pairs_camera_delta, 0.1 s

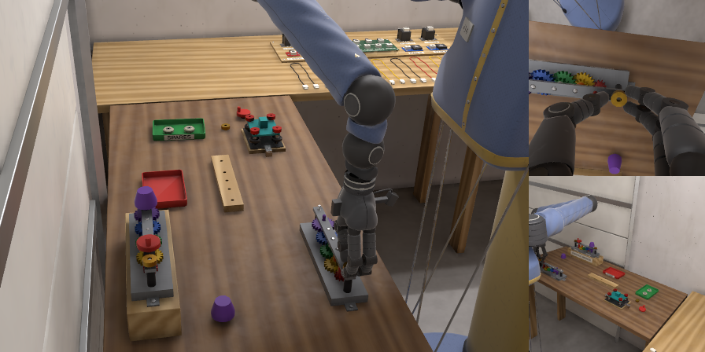R 175 175 1348, -3 86 51, 24 50 -83, 25, tips 0 -25 176, 15 23 177, -15 22 177. Base. Camera 915, 2 -87 -50

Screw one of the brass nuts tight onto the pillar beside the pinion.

position x=-2 y=+0 z=-1 rotation rx=+0.5 ry=-21.2 rz=-12.3 grip=+1 thumb thumb_x=+0 thumb_y=+0 thumb_z=-1 index index_x=+0 index_y=+0 index_z=+0 middle middle_x=+0 middle_y=+1 middle_z=+0 | base forward=+0 left=+0 turn_left=+0.0
